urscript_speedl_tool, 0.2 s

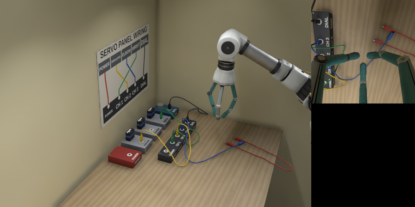R 255 691 1252, -3 100 2, 65 4 -76, 18, tips 0 -15 200, 13 8 199, -14 8 199. Base. Camera 1587, 0 46 89, 100 -1 0

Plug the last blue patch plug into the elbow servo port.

speedl(in_tool([0.078, 0.073, 0.034, 0.00, 0.01, 0.06]), a=5)
rq_move(228)
set_thumb([0.000, 0.000, 0.000])
set_index([0.000, 0.000, 0.000])
set_middle([0.000, 0.000, 0.000])
set_base([0.000, 0.000, 0.00])
